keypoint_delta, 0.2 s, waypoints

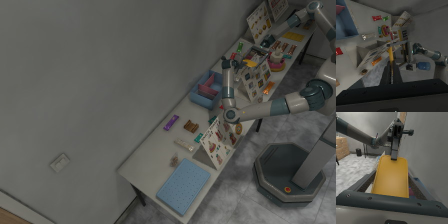R 498 1191 1433, -69 29 -67, -70 0 72, 114. L 449 1151 1384, 62 50 61, 36 -86 35, 5. Base. Camera 1560, -8 76 64, 99 10 0

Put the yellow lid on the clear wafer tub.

R500500500510500490490500510 L500500500498505498502495502 B500500500
